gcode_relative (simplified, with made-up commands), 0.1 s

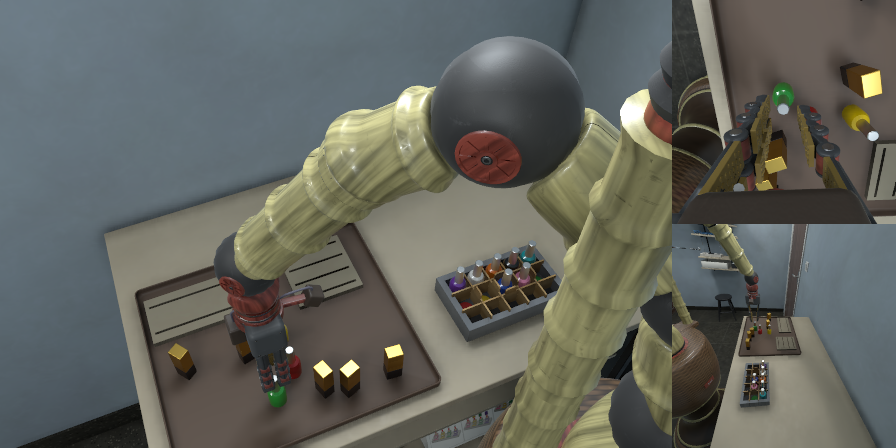R 238 469 113, 0 0 -100, 93 36 0, 28. Base. Camera -233 344 1011, 65 2 -76, -1 -100 -3

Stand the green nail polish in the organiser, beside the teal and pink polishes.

G91 G1 X-0.2 Y0.1 Z-7.0
